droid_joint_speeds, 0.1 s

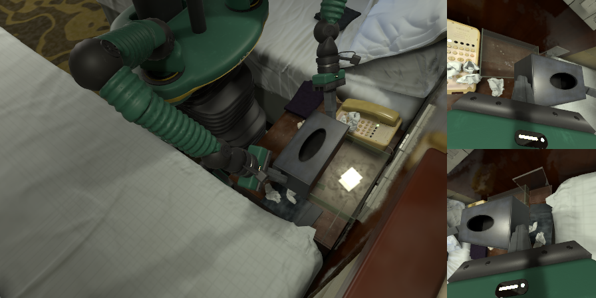R joints 63 54 45 121 28 11 -71, 503 -216 136, 42 49 -76, 27 -87 -41, 0. L joints 42 58 52 128 25 -19 -46, 510 52 135, 47 -45 -76, -19 -89 41, 0. Torso joints 477. Camera 693 -599 967, -39 37 -84, 77 63 -9

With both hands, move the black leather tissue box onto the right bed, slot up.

[0.63, -0.08, -0.05, 0.12, -0.16, 0.31, -0.26, 1.00, -0.30, 0.21, 0.27, 0.24, 0.29, -0.61, -0.10, 1.00, 0.001]
